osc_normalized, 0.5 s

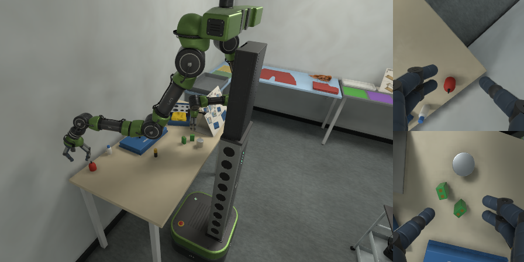R 234 -181 169, 0 0 -100, -37 93 0, 65, tips 0 -42 145, 12 41 146, -12 40 147. L 605 473 202, -1 0 -100, 74 67 0, 57, tips 0 38 145, 12 -37 147, -12 -37 147. Base. Camera -309 1025 1014, 33 -76 -56, -90 -43 6

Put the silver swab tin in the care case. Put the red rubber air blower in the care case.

[-0.292, -0.057, -0.099, 0.005, -0.003, -0.029, -0.04, 0.000, 0.000, 0.000, 0.000, 0.000, 0.000, 0.000, 0.000, 0.000, 0.241, -0.435, -0.192, -0.001, -0.006, -0.186, 0.09, 0.000, 0.000, 0.000, 0.000, 0.000, 0.000, 0.000, 0.000, 0.000, 0.000, 0.000, 0.000]
